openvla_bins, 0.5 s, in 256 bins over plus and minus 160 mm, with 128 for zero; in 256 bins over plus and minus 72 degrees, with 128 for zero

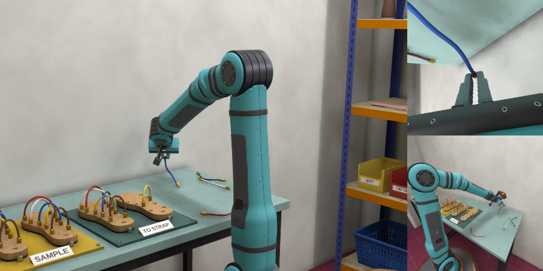R -149 78 2143, -1 43 90, -100 -1 -1, 10. Camera 627, 1 -98 -21

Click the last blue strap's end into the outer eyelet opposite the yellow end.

119 101 32 121 181 142 1
